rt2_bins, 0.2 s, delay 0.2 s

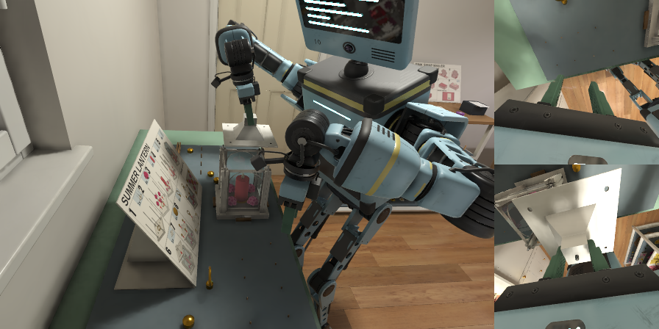R 363 -130 1150, -23 10 -97, -37 -93 -1, 40. L 483 280 1092, 0 0 -100, -76 -65 0, 47. Base. Camera 827 648 1514, -45 -73 -51, -88 47 8

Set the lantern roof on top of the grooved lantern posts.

0 141 147 126 128 128 128 190 128 128 128 128 128 128 146 128 128 128
